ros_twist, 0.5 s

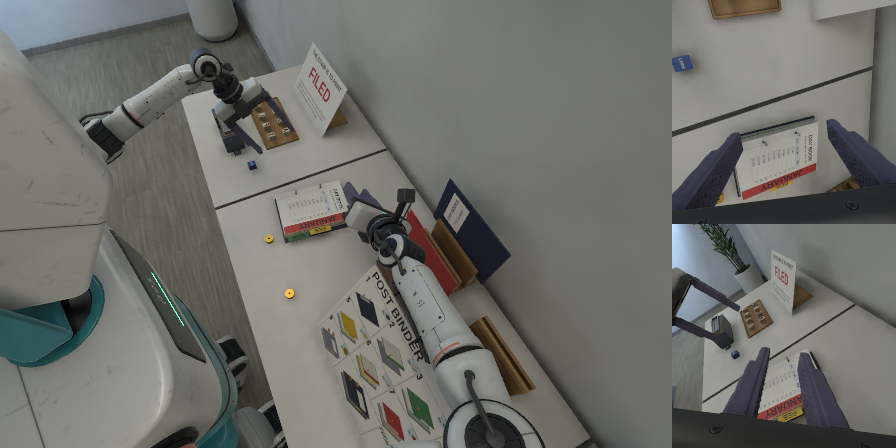R 564 60 257, 36 81 -46, 62 -58 -53, 35. L 551 394 186, 35 -30 -89, 86 -27 43, 102. Base. Camera 233 -268 887, 33 40 -86, 76 -65 -1

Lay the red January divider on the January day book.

right_twist: {linear: {x: 0.043, y: -0.152, z: 0.014}, angular: {x: -0.47, y: -0.30, z: 0.46}}
right_gripper: {position: 0.034}
left_twist: {linear: {x: 0.000, y: 0.000, z: 0.000}, angular: {x: 0.00, y: 0.00, z: 0.00}}
left_gripper: {position: 0.102}
cmd_vel: {linear: {x: 0.000, y: 0.000}, angular: {z: 0.000}}
